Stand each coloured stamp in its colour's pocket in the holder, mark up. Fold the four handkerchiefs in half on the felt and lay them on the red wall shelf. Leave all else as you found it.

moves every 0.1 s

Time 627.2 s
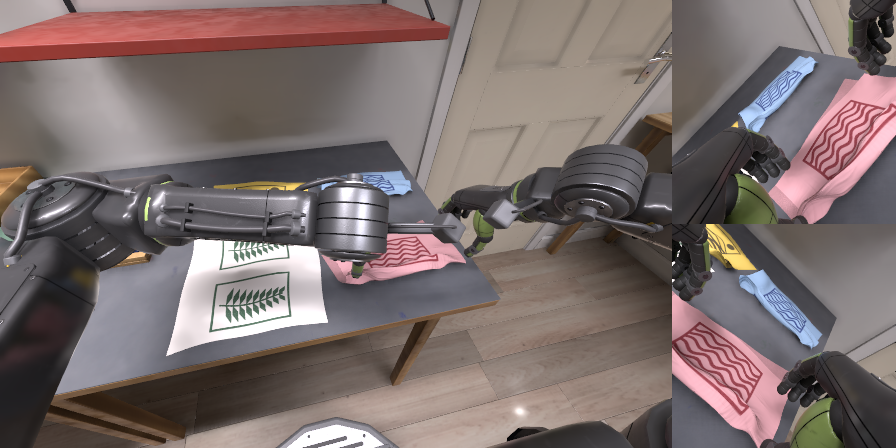C545 R556590332499600503462497592050t515514624i521579625m504579626r487580621l472582609e629552265 L508591322500600503497503400051t515486624i521420625m504420625r487419622l472418609e431551301 E488545

R498492502l500503500 L499493502l500497500
L499496501
Lt500501500
hold
hold
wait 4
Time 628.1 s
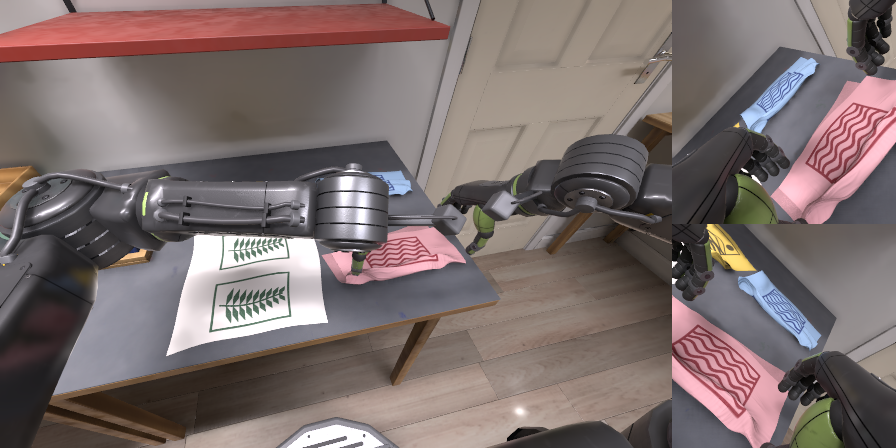C545 R556588332499600502462498592055t515512624i521582625m504581626r487582621l472584609e629552267 L508589323500600502497502400055t515488624i521419625m504419625r487418622l472416609e431550301 E488545

L500501499499499500500t500497500i500501500r500502500l500503500e503495500
L500503500499497500500t501491500i500505500m500502500r500506500l500506500e504493500
L499504500500496500500t500495500m500505500r500505500
L499504501500496500500t500496500i500505500m500506500r500505500l500506500
L499505501499496500500t499497500i500504500r500505500l501505500
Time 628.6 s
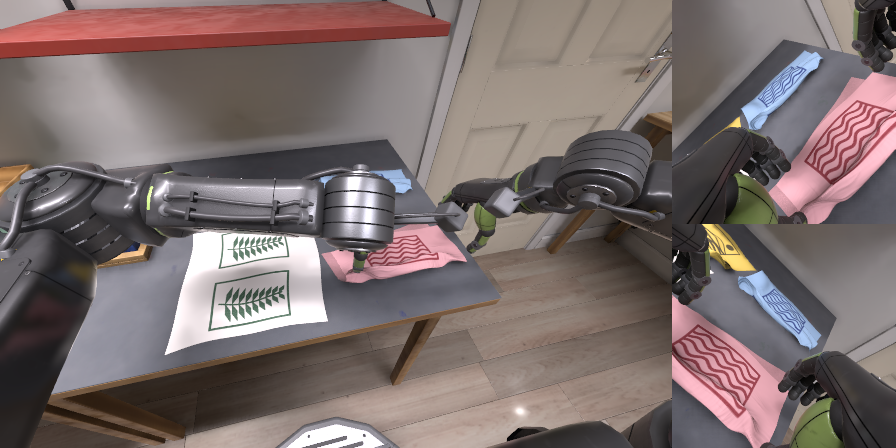C545 R556587332499600502462498592055t515512624i521582625m504581626r487582621l472584609e629552267 L508590323500600501502502400044t515482624i521423625m504423625r487424622l472422609e432548301 E488545

L499506501499496499500t500497500i500504500m500505500r500506500l501506500
L499505501500496499500t500496500i500504500m500504500r500506500l500506500
L499505501500495500500t500496500i500504500m500506500r500506500l500505500
L499505501500496500500t500496500i500504500r500505500l500505500
L499505500500496500500t500496500i500504500m500504500l500503500
